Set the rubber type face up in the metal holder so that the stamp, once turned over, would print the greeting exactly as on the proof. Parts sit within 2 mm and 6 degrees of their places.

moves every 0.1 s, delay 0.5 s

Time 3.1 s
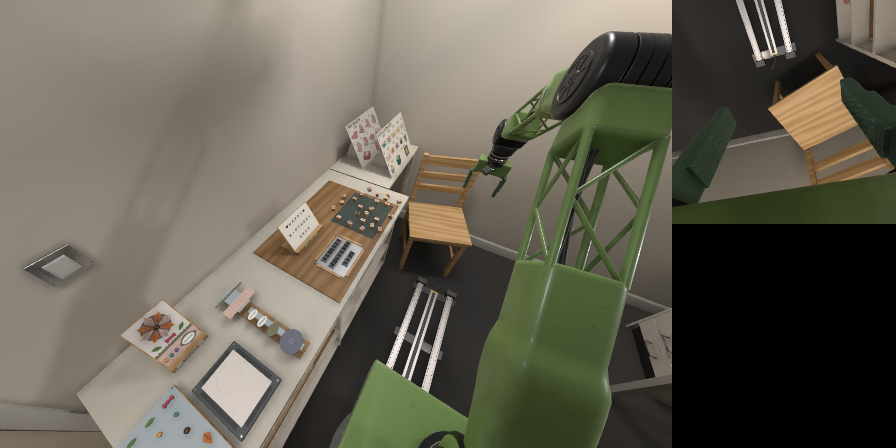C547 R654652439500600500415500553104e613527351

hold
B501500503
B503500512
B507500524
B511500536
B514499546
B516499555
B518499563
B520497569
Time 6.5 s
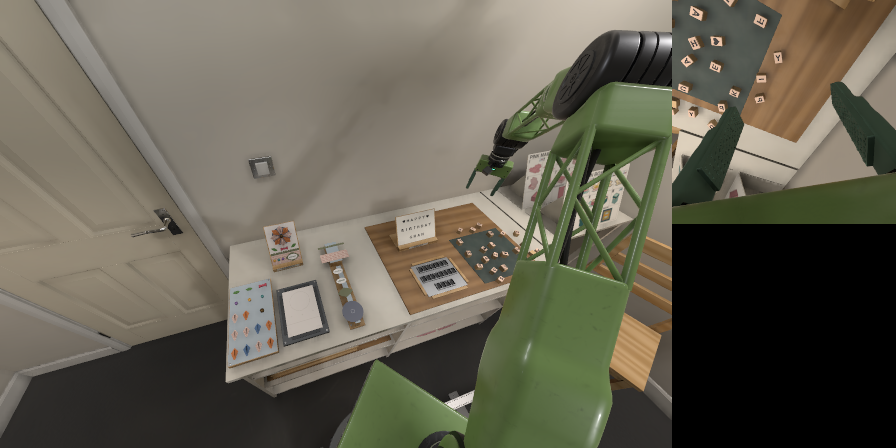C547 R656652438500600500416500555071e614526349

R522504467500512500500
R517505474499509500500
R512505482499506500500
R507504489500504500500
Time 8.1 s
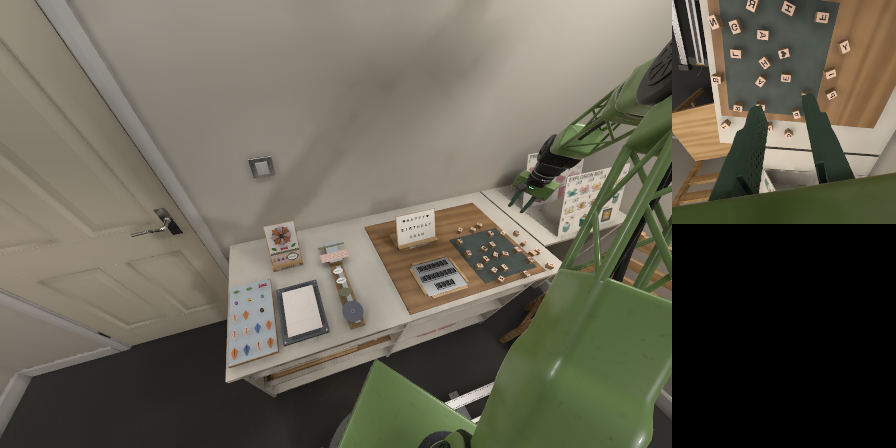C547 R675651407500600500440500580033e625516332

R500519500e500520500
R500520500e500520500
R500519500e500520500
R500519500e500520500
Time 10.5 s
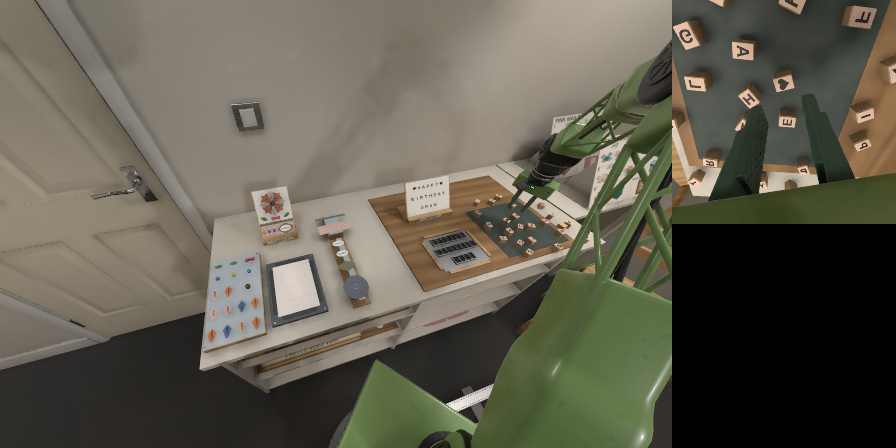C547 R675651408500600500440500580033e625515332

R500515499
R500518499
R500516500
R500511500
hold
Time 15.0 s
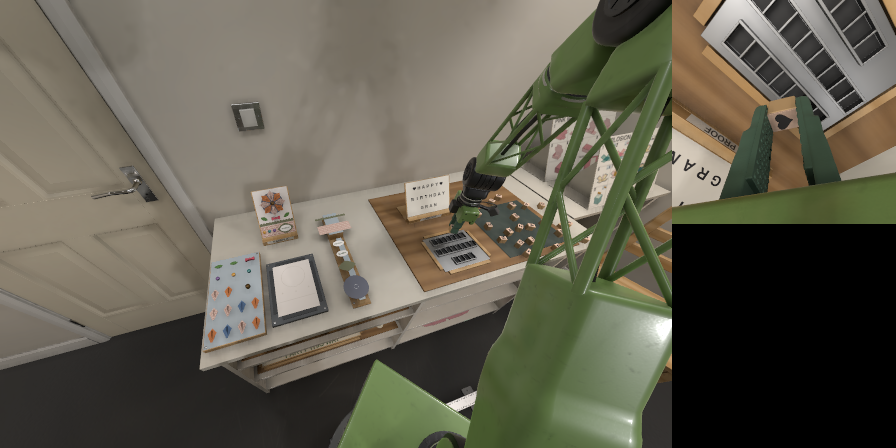C547 R603657385500600500495500400023e586496326

R498501499500499500500
hold
hold
R501509501
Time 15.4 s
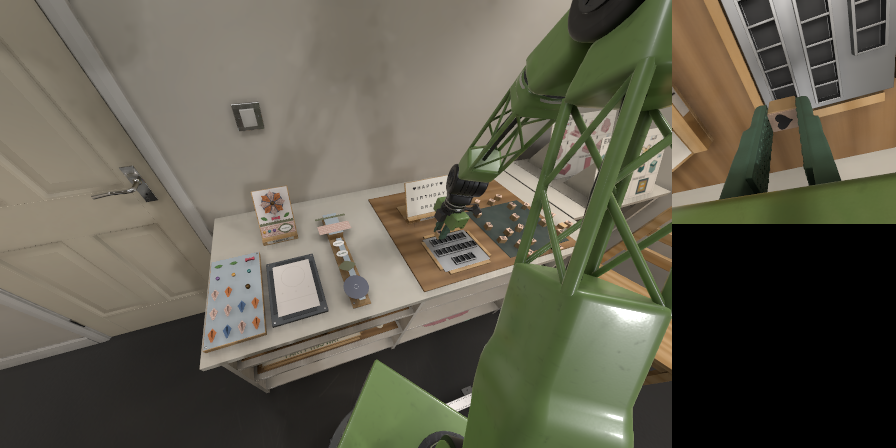C547 R594661382500600500527500404023e581496328

R502517501
R502517501
R501510500
R500506500
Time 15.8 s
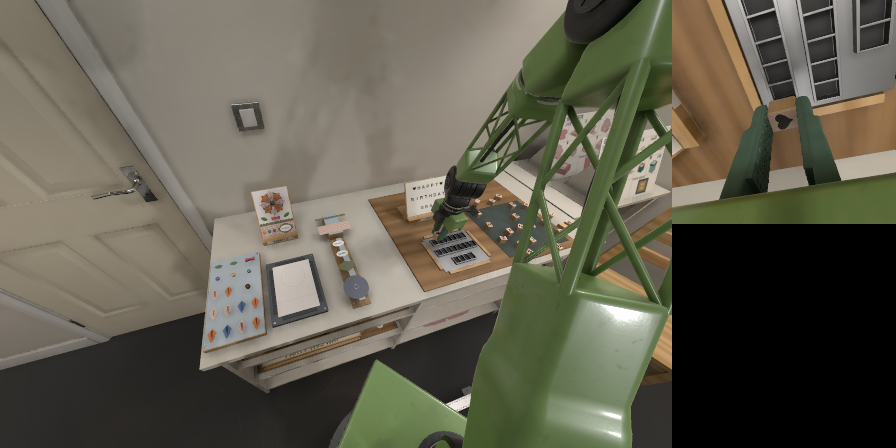C547 R593661381500600500528500404023e580496328

R500506501
R500506500
R500506500
R500504500
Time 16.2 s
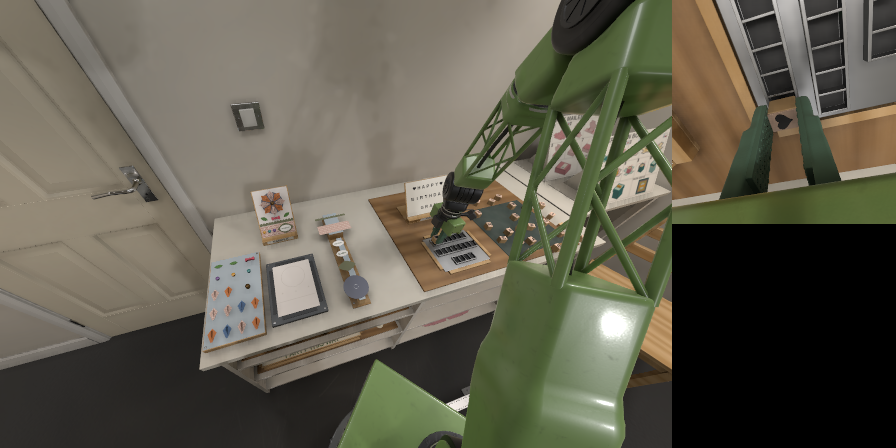C547 R594667382500600500528500404023e582500333

hold
hold
R500501500500500500510
hold
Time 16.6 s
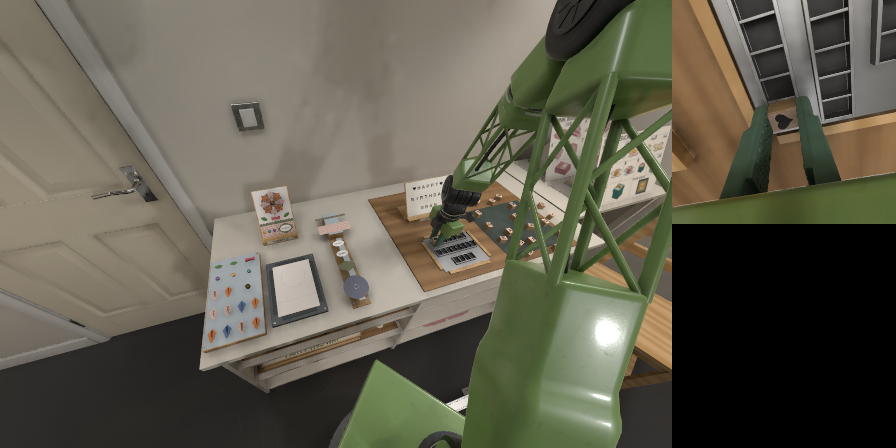C547 R594670382500600500528500404023e582501334

hold
hold
R500497500
R500488500
R501480501
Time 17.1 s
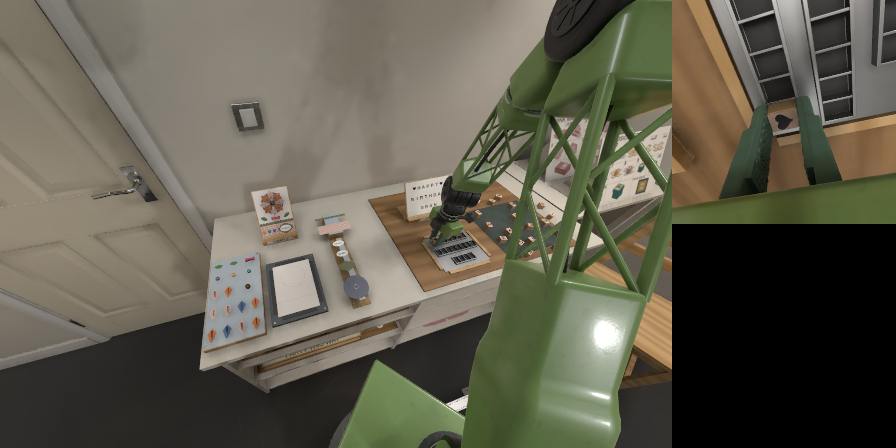C547 R594670382500600500528500404031e583502335

R503475502500502500500
R511471506500505500500
R521471511500508500500
R531477518500512500500
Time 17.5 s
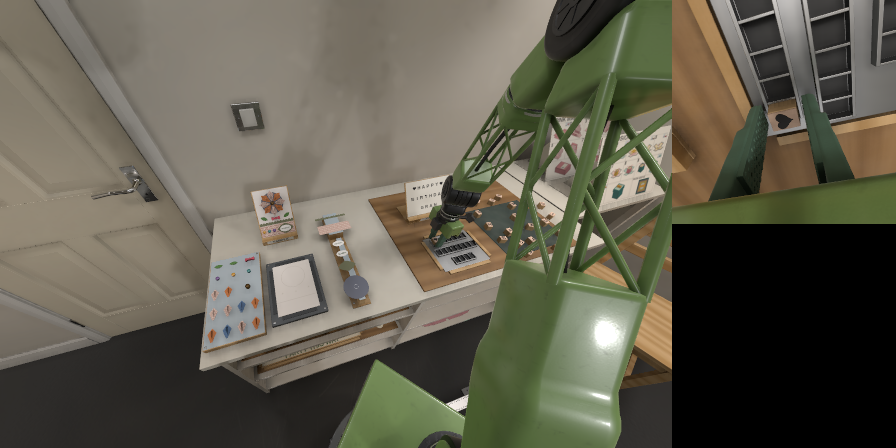C547 R594668382500600500528500404033e582501333

R541487524500517500500
R546495529500519500500
R547499531500520500500
R545499534500520499500
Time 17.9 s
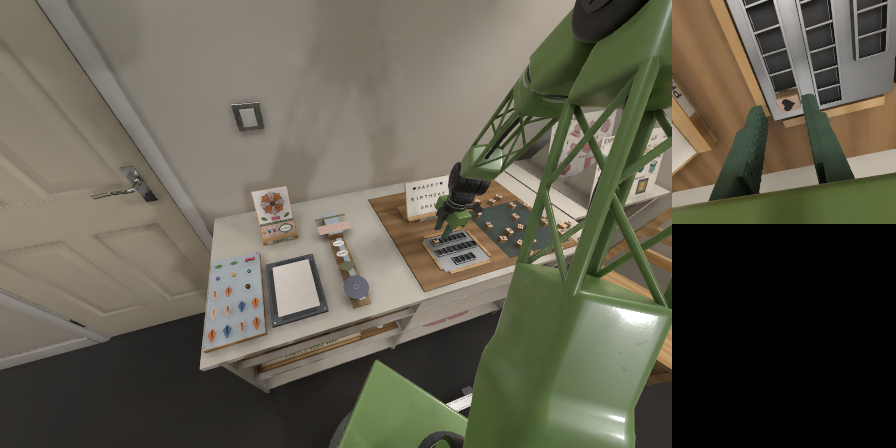C547 R598657384500600500523500403033e582496327

R545501537500519499500
R544504540500519500500
R543510543501519500500
R542517545501519499500
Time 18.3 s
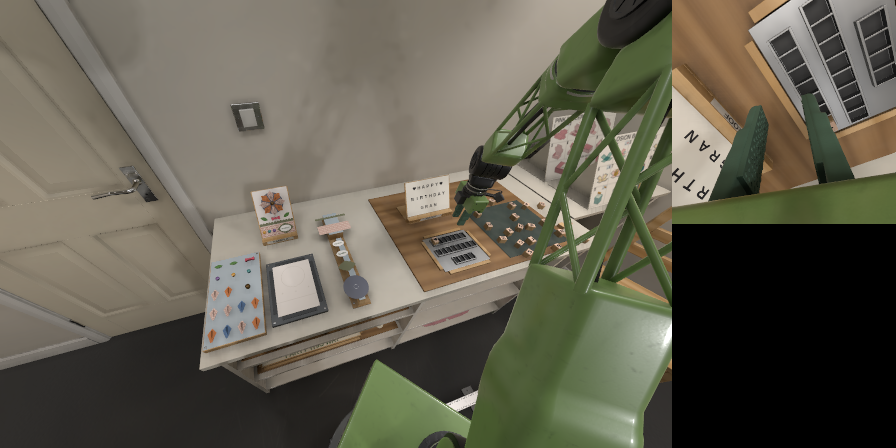C547 R618652396499600500493500400033e593499328

R541522548500520499500
R537522546500518500500
R530519539501514500500
R522513528501511499500
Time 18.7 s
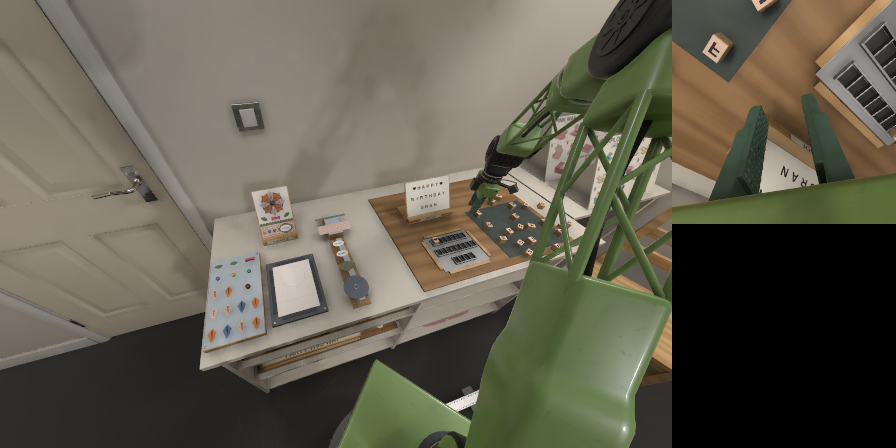C547 R638654414499600500465499407033e604511338

R514510519501507499500
R507506511501504499500
R503502504
hold
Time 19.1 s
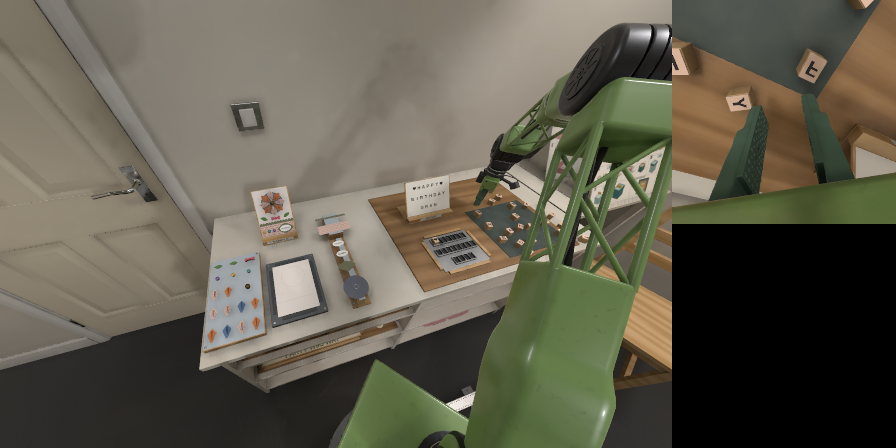C547 R653662431499600499443499418033e613525348

hold
hold
R500504500
R499509500
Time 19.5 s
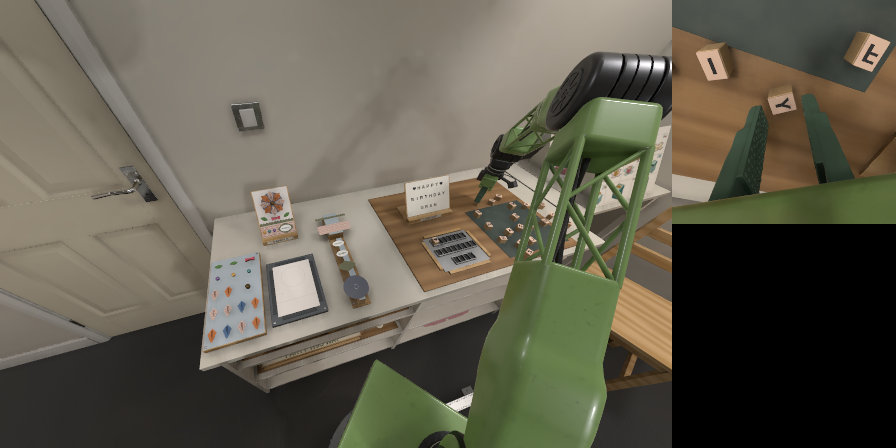C547 R658666438500600500435500424033e618534354

R499512500500499500500
R500511500
R501508500
R500505500500500501467
hold
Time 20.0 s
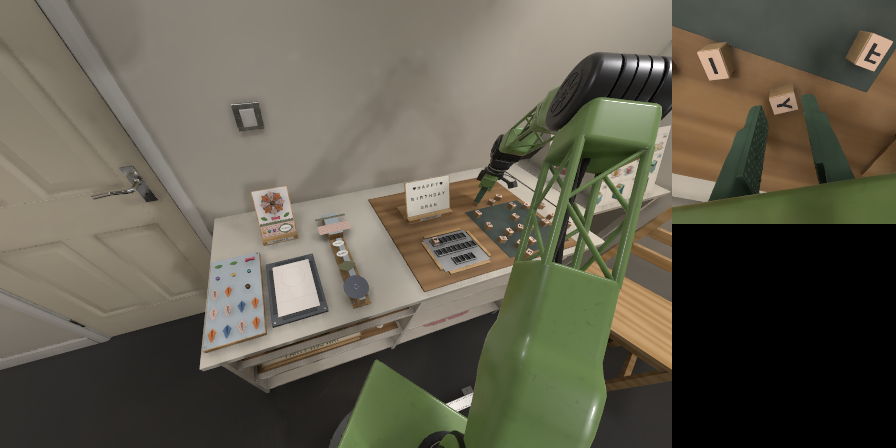C547 R658667438500600500435500424033e618535355

hold
hold
R500499500
R500493500
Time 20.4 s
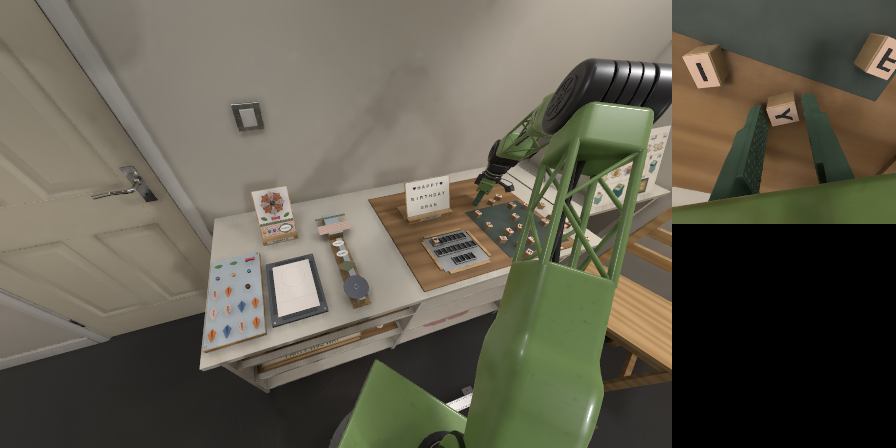C547 R658671438500600500436500423033e618537356

R500485500
R498477497500503499500
R495472493500506500500
R488469483500513500500
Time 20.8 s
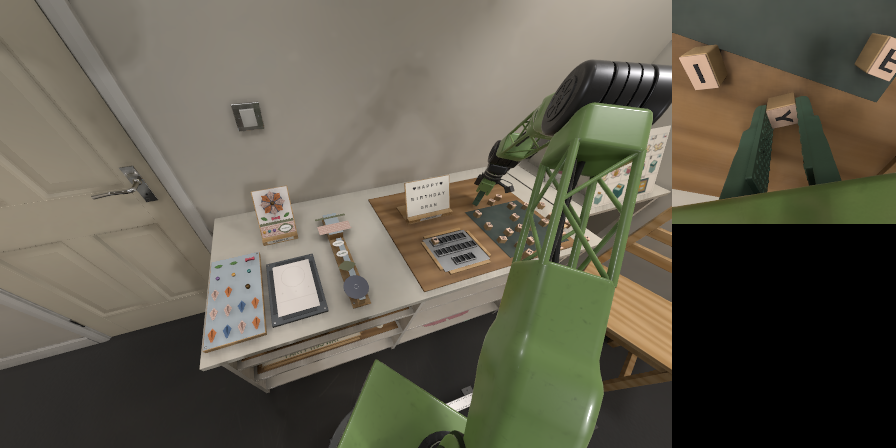C547 R658671438499600500436500423023e619537356

R481472473500522500500
R473480464500531500500
R468490459499537500500
R466497458499538501500
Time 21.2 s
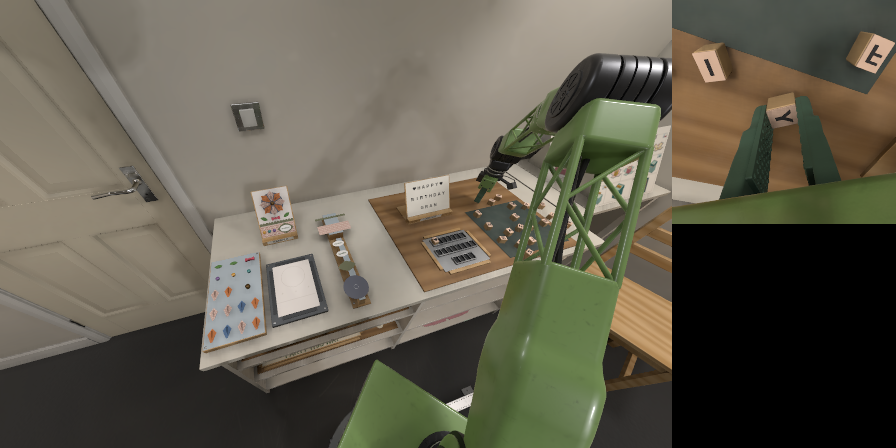C547 R658665438500600500434500425023e617533354

R466499460500537501500
R466500462500537501500
R465500465499537500500
R465500467499537500500
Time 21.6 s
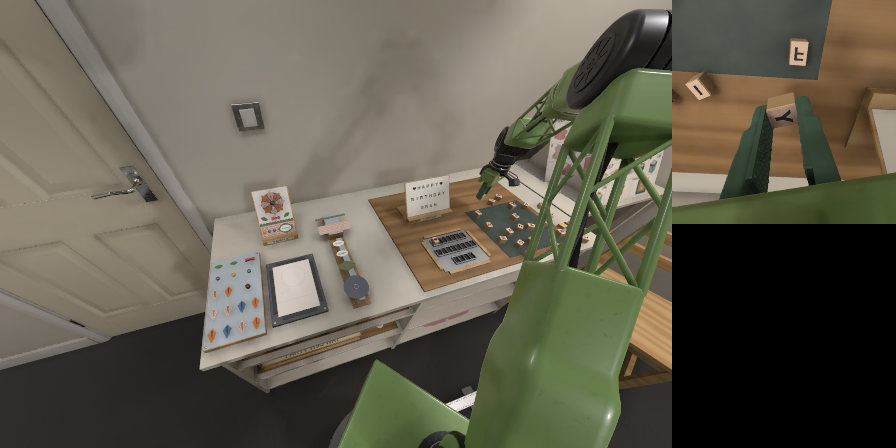C547 R648653424500600501410501456023e609516341

R464500470499537501500
R465501472500536501500
R465508475500535500500
R464515476500536500500
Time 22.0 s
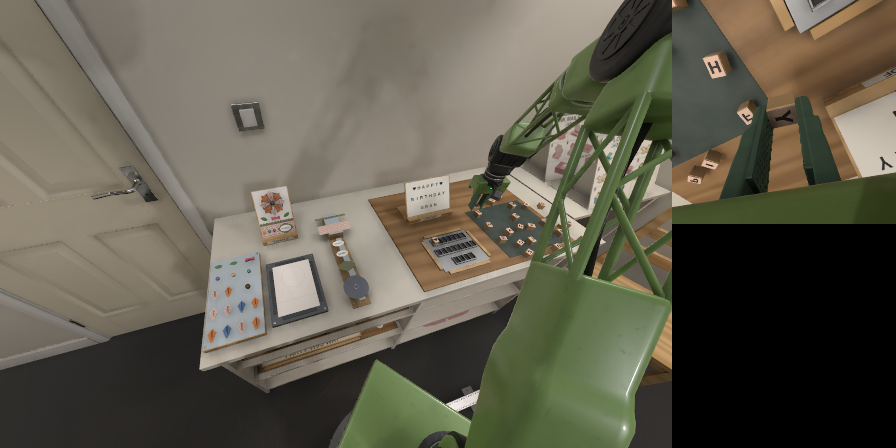C547 R633653407500600501401500512023e600505332

R465519478500534501500
R469517481499530501500
R475513486499524501500
R483509491500517500500
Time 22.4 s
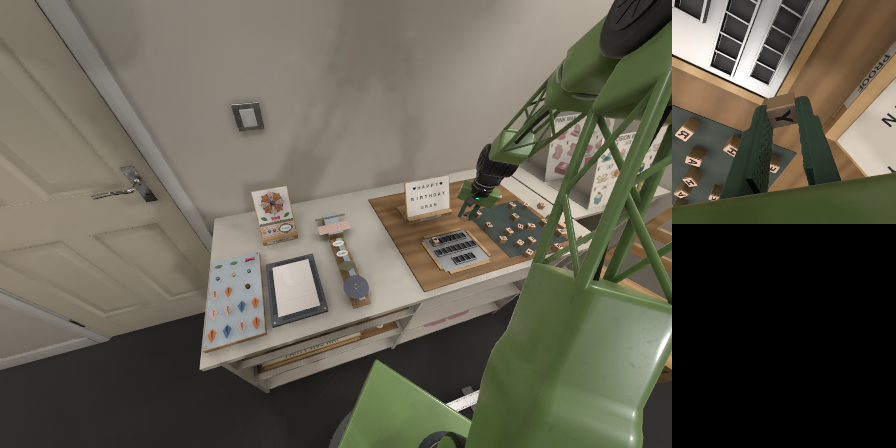C547 R619653396500600500418500557023e594499328

R491505495500509500500
R496503498500503500500
R500501499500501500500
hold
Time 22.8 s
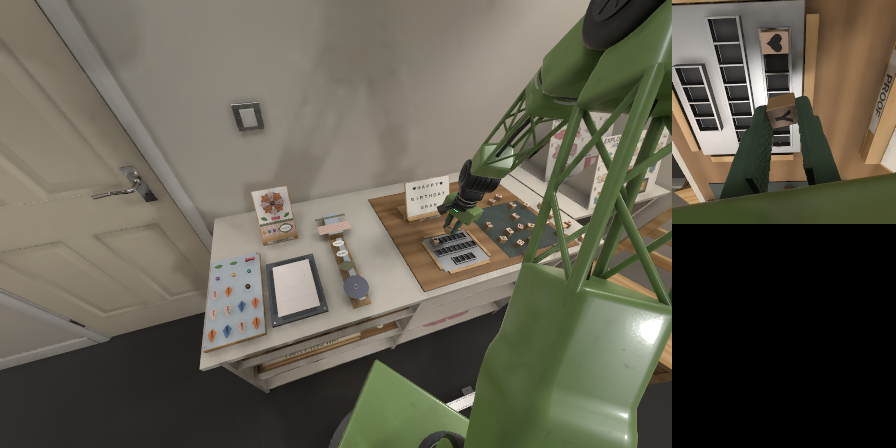C547 R603661385500600500460500592023e585498329

hold
R500505501
R501510501
R501511500
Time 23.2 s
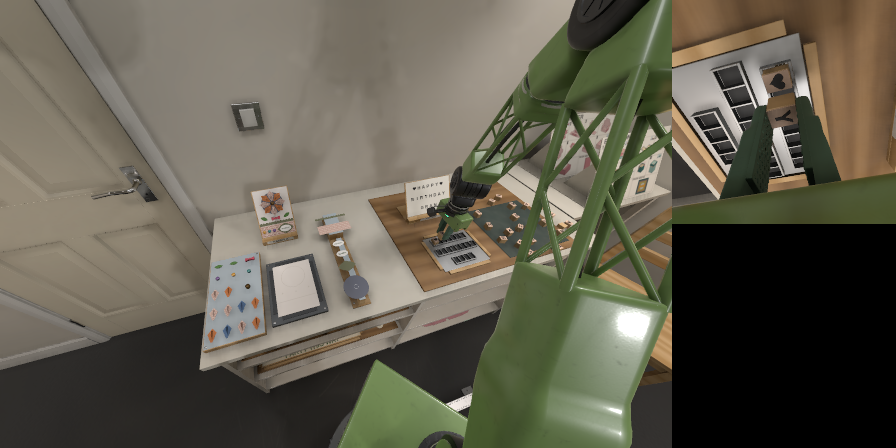C547 R599663383500600500472500596023e584498329

R500507500
R500506500
R500506500
R500506500
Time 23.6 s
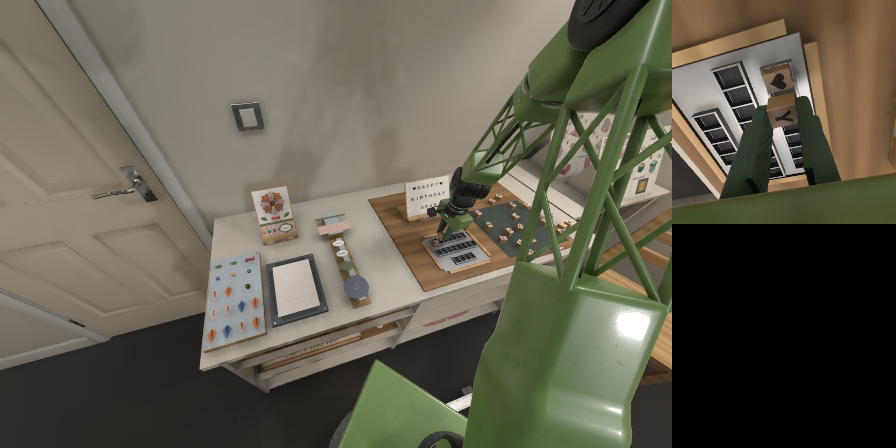C547 R599664383500600500472500596023e585500331

R500506500
R500505500
hold
hold
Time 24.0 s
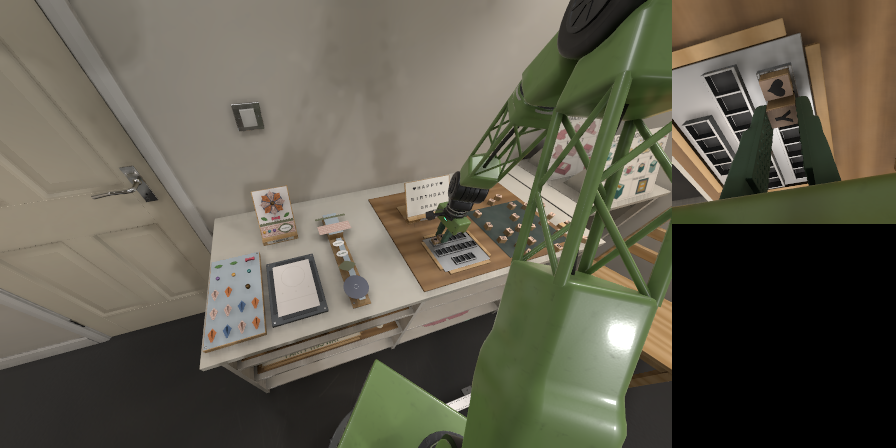C547 R599668383500600500472500596023e585501333

R500501500500500501510
hold
hold
hold
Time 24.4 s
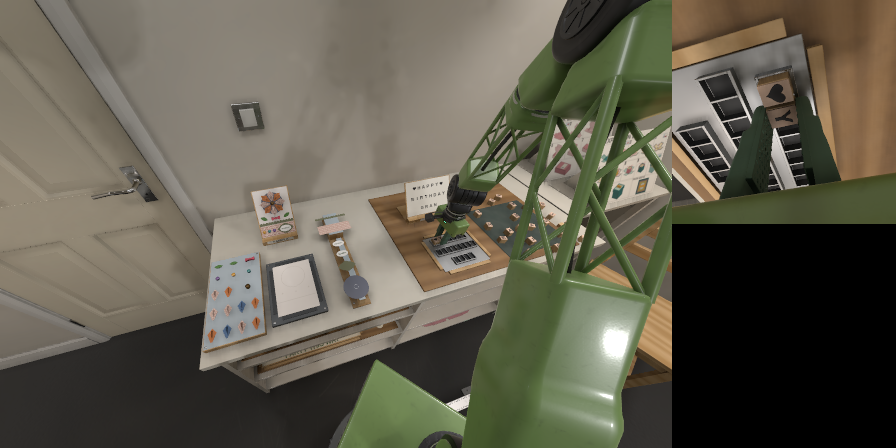C547 R599670383500600500472500596023e586503335

R500495500
R500488500
R501480501500499499500
R504475502
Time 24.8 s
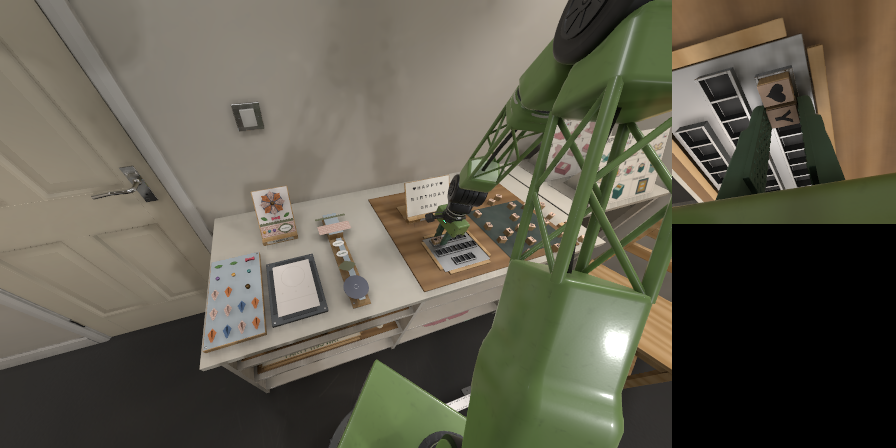C547 R599670383499600500472500596033e586503335

R510477507500498500500
R520485514500496501500
R530494523499493500500
R540498530500491500500
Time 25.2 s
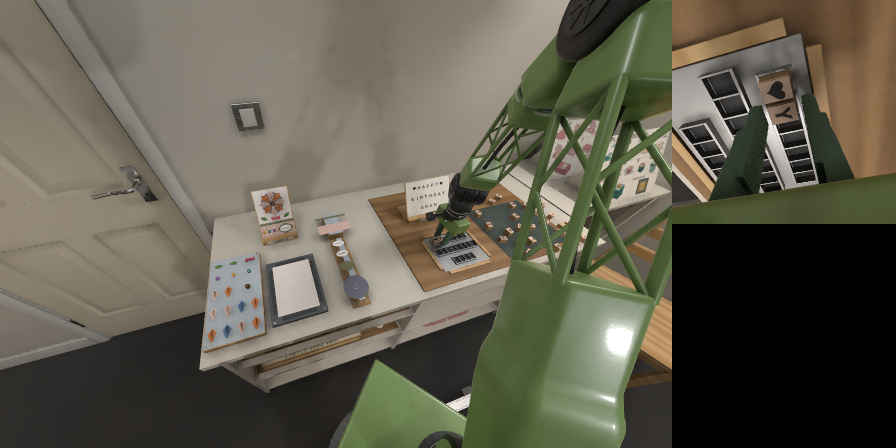C547 R599667383499600500472500596033e585500331

R545500534500490500500
R547501534500490500500
R546501534500490500500
R547500534501490499500
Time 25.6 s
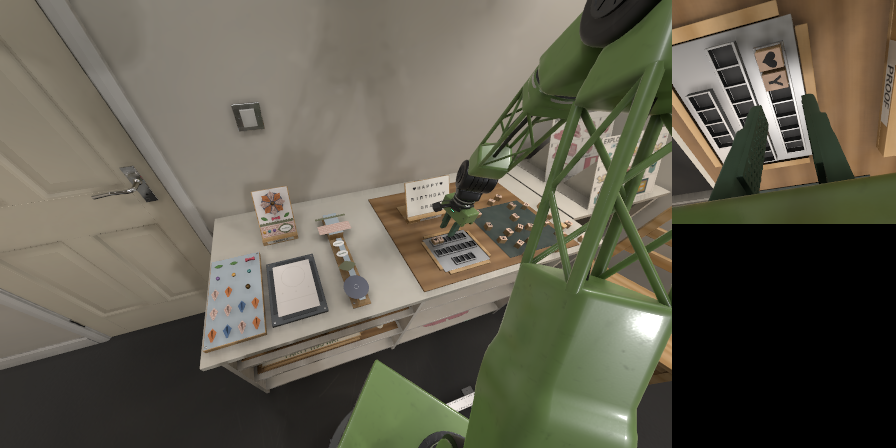C547 R606658388499600500467500594033e589498329

R546500534501490499500
R545500534501490500500
R546501534501490500500
R547501534500490499500
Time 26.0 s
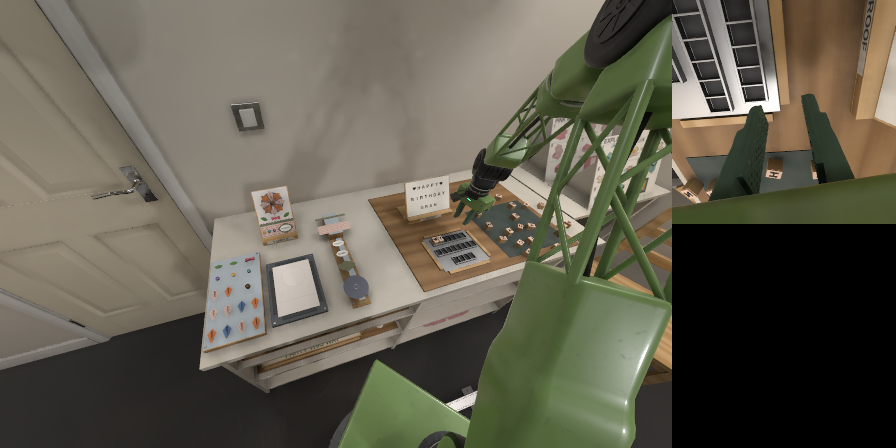C547 R626658402499600499453500588033e600507335

R546501534500490499500
R546501534501489500500
R546502534501489500500
R546508534501490499500
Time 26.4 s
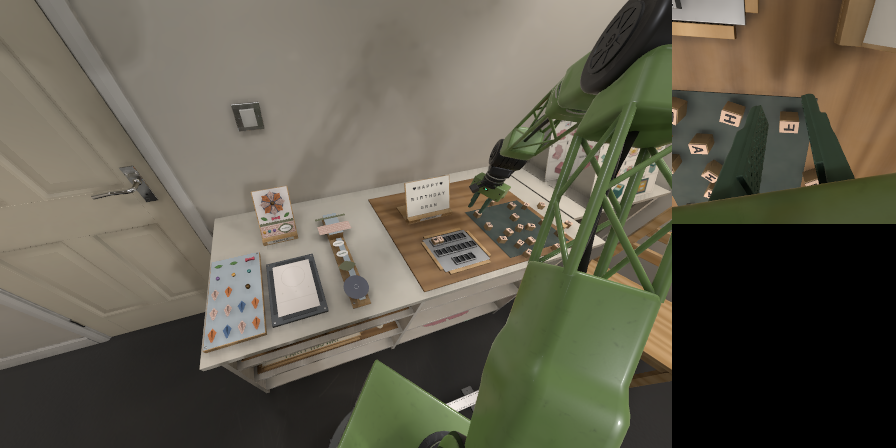C547 R646658417499600500440500580033e612517342

R541512532501491499500
R535513526500493499500
R526512519500495499500
R516510513501496500500
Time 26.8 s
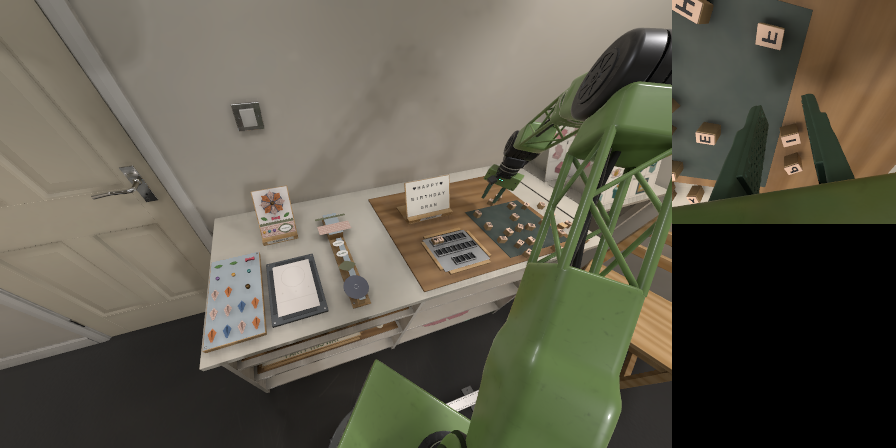C547 R667658432499600500428499569033e623532350

R508506507
R503503502
R501501500
hold
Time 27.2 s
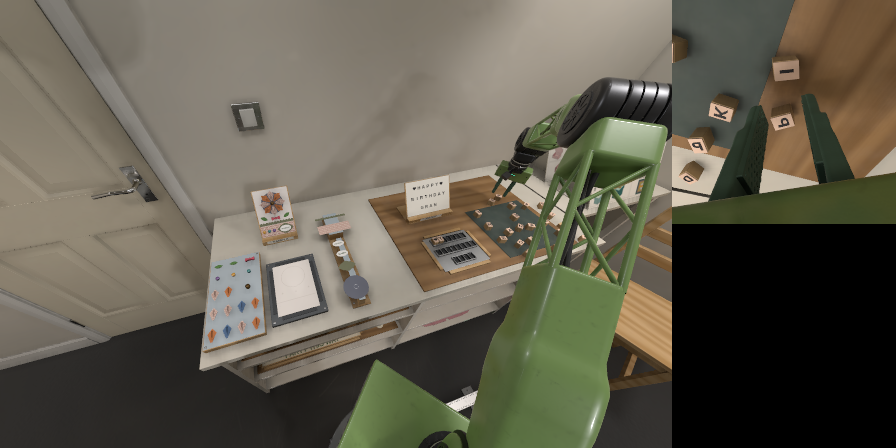C547 R684663445500600499420500560033e632548357

hold
R500505500
R500510500
R500513500
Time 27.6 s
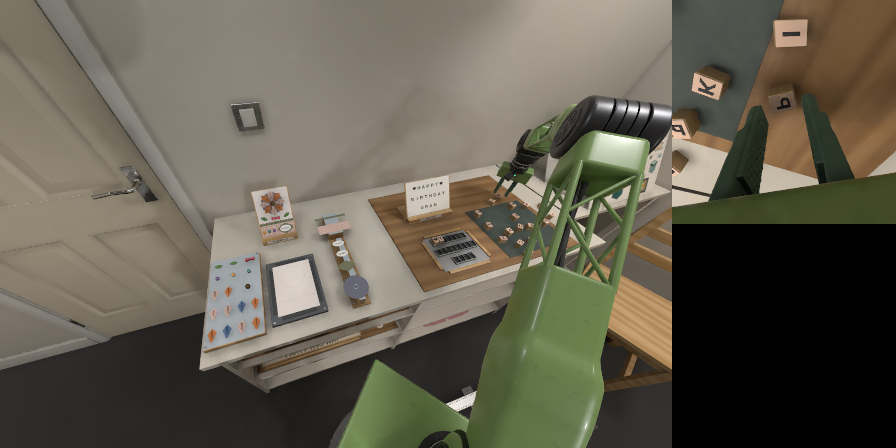C547 R687665447499600500418499557033e634551358

R500512500
R500508500
R500505500500500500467
hold
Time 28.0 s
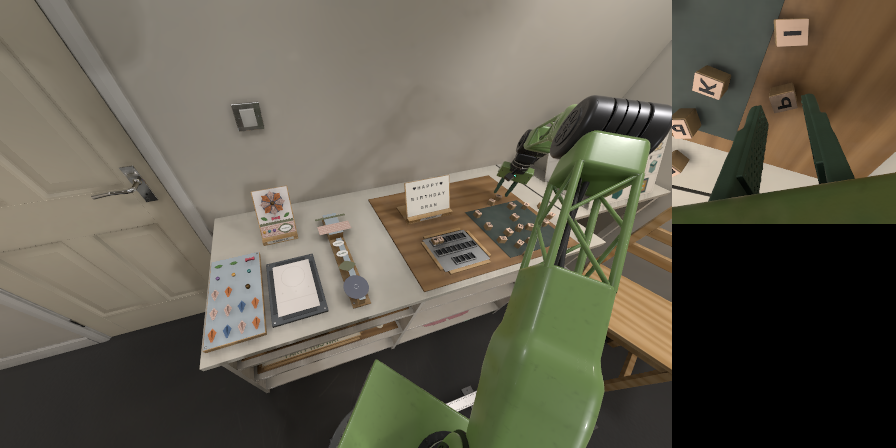C547 R688666447500600500418500558033e635552358

hold
hold
R500499500
R500492500
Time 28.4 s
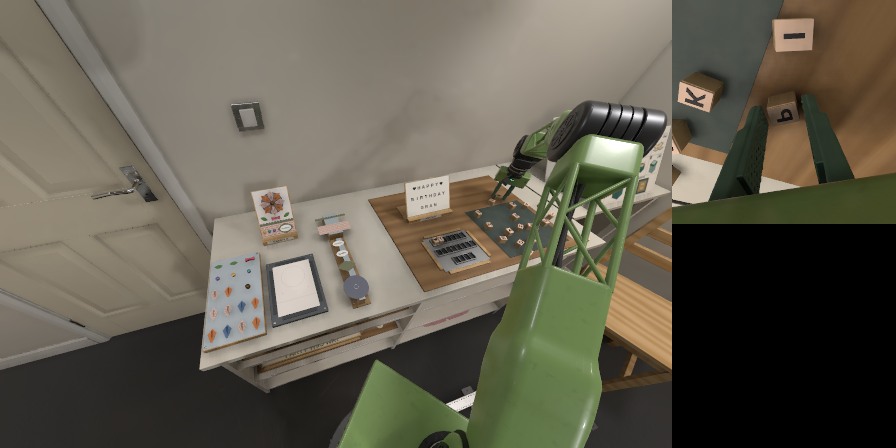C547 R688671447500600500418500558033e635554359

R499484500
R497476498500501500500
R493474495500502500500
R484480487500504500500
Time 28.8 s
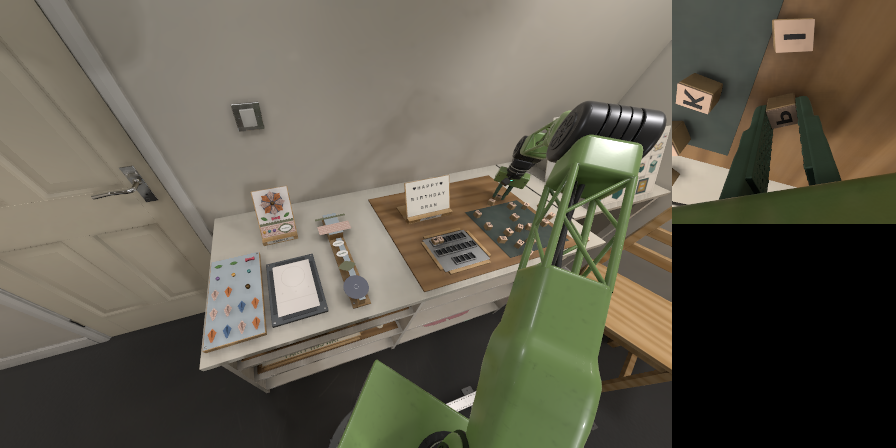C547 R688671447500600500418500558023e635554359

R474489480500506500500
R462495471499508500500
R454498465499510500500
R450499463500512500500
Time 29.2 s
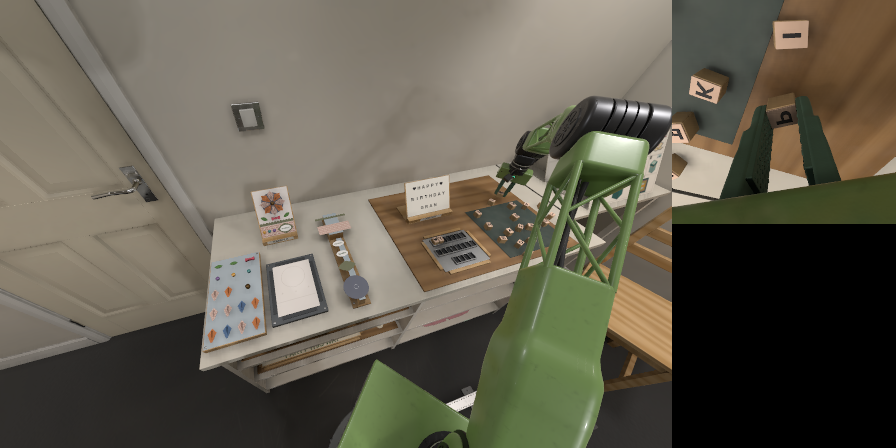C547 R687663447500600500419500558023e633548357

R450499462500512501500
R450499462499511501500
R451500462499511500500
R451500463499512500500
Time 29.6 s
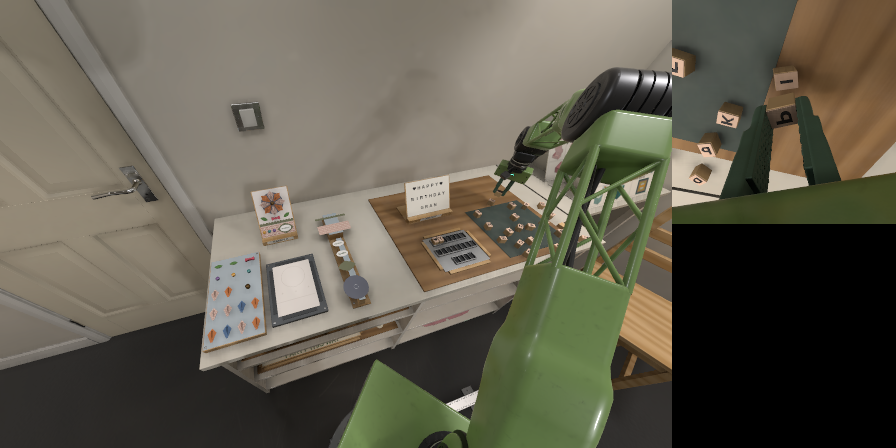C547 R673659436500600500425500566023e623532350

R451499463499512501500
R450499462500511501500
R450500462500511501500
R451500463499512501500
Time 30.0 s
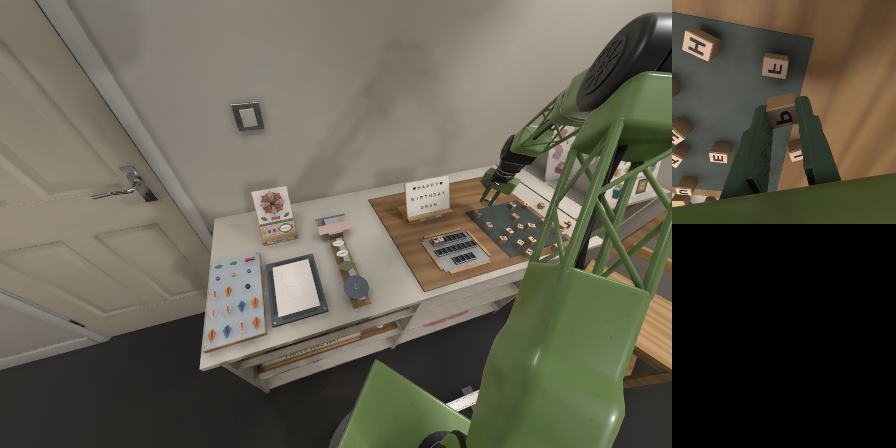C547 R654659422500600501437500577023e614520343

R453501464499512500500
R458504469500510500500
R467508475500507501500
R478510484499505501500
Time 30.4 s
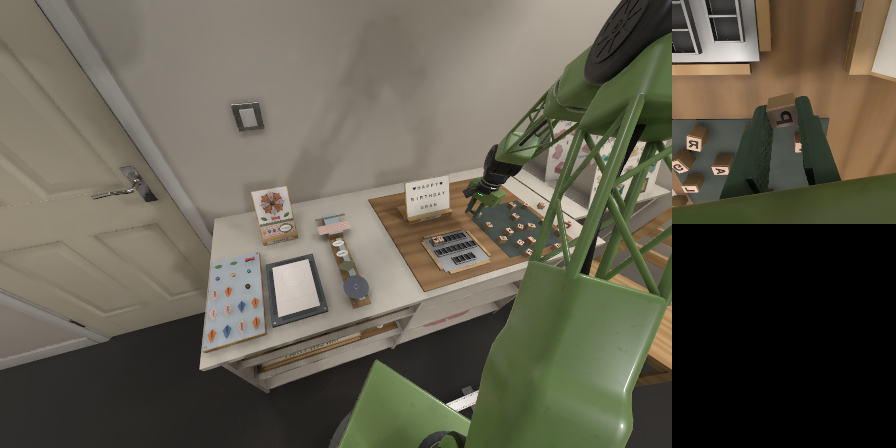C547 R632659405500600501451500587023e602508335

R487507490499503500500
R494504495
hold
hold
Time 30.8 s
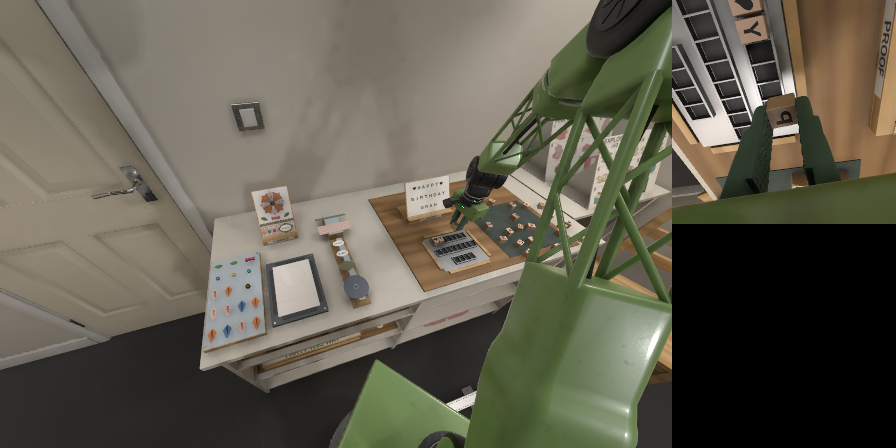C547 R609660389500600501468499595023e589499329

hold
hold
R500506501
R500511501501501500500
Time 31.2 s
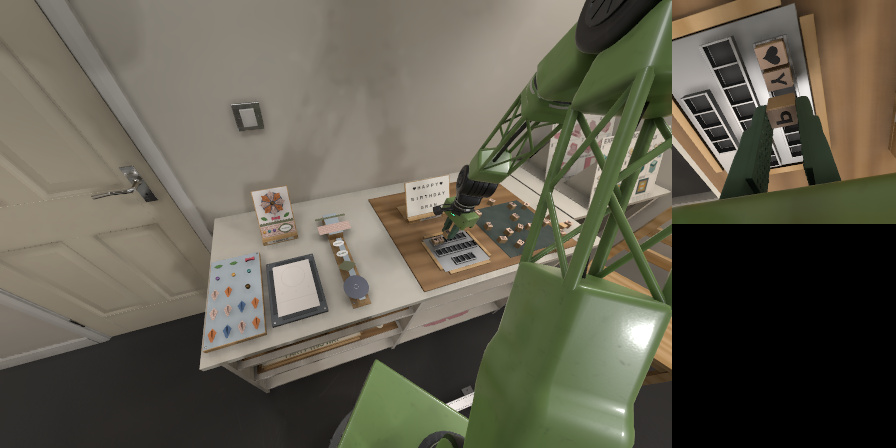C547 R604663385500600500472500596023e587499330

R500511501
R500508499
R500507500
R500507500
R500506500
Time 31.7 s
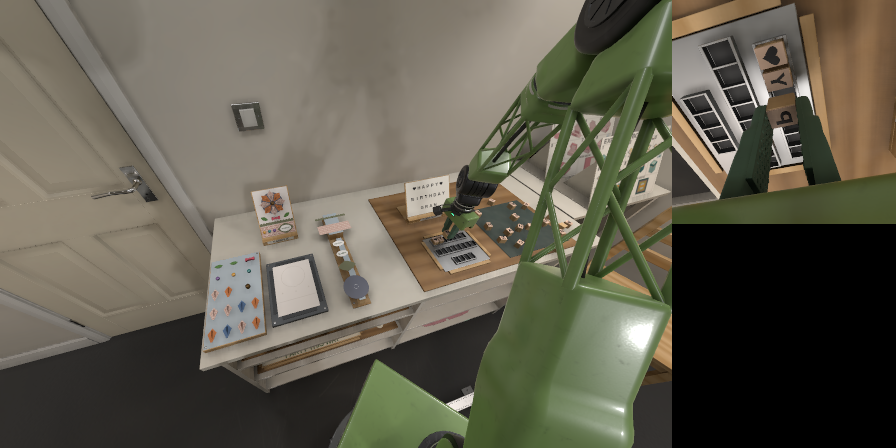C547 R604665385500600500472500596023e588501332

R500506500
R500504500
hold
hold
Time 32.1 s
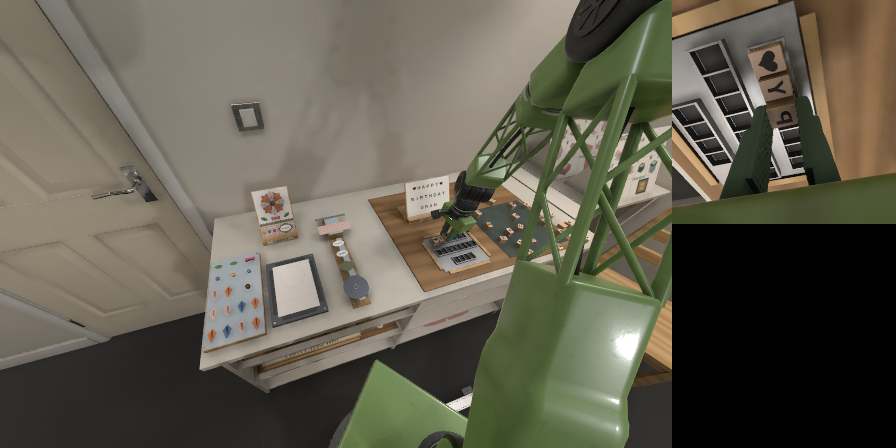C547 R604668385500600501472499596023e589502333

R500501500500500500510
hold
hold
hold
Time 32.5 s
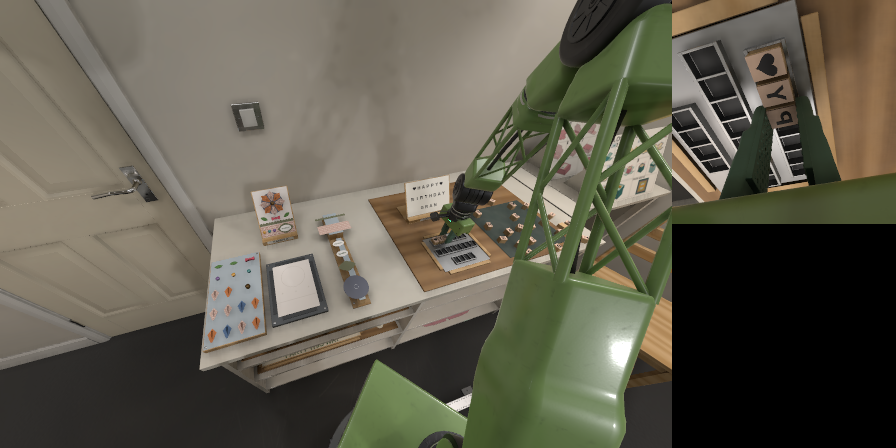C547 R604670385500600500472500596023e589503335

R500496500
R500488500
R501480501500499500500
R504475502500497500500
R512477505500493500500
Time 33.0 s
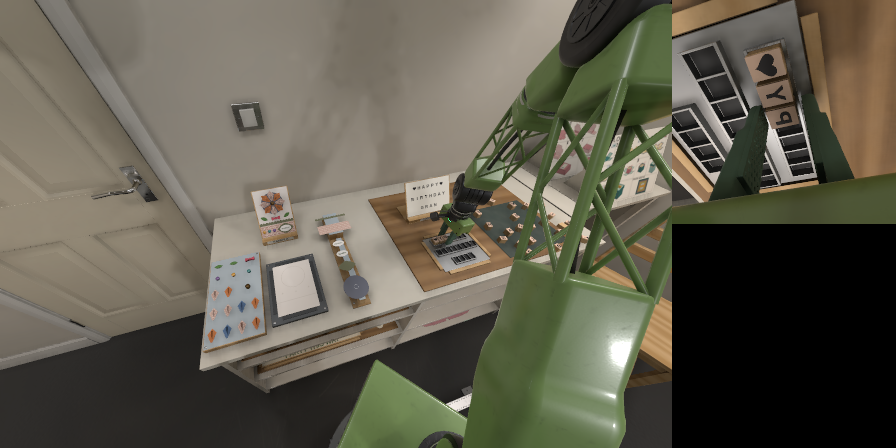C547 R604670385500600500472500596033e589504335

R524485511500487500500
R537494517499481500500
R548498522500474500500
R553500525500471500500
